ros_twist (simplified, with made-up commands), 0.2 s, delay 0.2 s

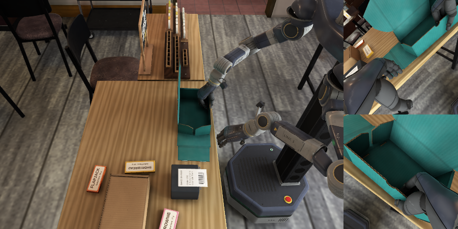R 444 -90 821, -28 14 -95, 96 11 -26, 0, tips 16 40 124, 21 54 126, 3 52 124, -12 48 122, -28 50 109. L 381 169 885, -10 -7 -99, -96 29 7, 68, tips 15 -5 125, 21 -88 125, 4 -88 125, -12 -89 121, -28 -91 109. Base. Camera 667 824 1843, -2 -65 -76, -100 3 0

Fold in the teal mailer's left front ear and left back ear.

right_twist: {linear: {x: 0.000, y: 0.000, z: 0.000}, angular: {x: 0.00, y: 0.00, z: 0.00}}
right_gripper: {position: 0.000}
right_thumb: {thumb_x: 0.000, thumb_y: 0.000, thumb_z: 0.000}
right_index: {index_x: 0.000, index_y: 0.000, index_z: 0.000}
right_middle: {middle_x: 0.000, middle_y: 0.000, middle_z: 0.000}
right_ring: {ring_x: 0.000, ring_y: -0.002, ring_z: -0.005}
right_little: {little_x: 0.000, little_y: 0.000, little_z: 0.000}
left_twist: {linear: {x: -0.004, y: 0.002, z: 0.001}, angular: {x: 0.00, y: 0.00, z: 0.00}}
left_gripper: {position: 0.068}
left_thumb: {thumb_x: 0.000, thumb_y: 0.000, thumb_z: 0.000}
left_index: {index_x: 0.000, index_y: 0.000, index_z: 0.000}
left_middle: {middle_x: 0.000, middle_y: 0.000, middle_z: 0.000}
left_ring: {ring_x: 0.000, ring_y: 0.000, ring_z: 0.000}
left_little: {little_x: 0.000, little_y: 0.000, little_z: 0.000}
cmd_vel: {linear: {x: 0.000, y: 0.000}, angular: {z: 0.00}}
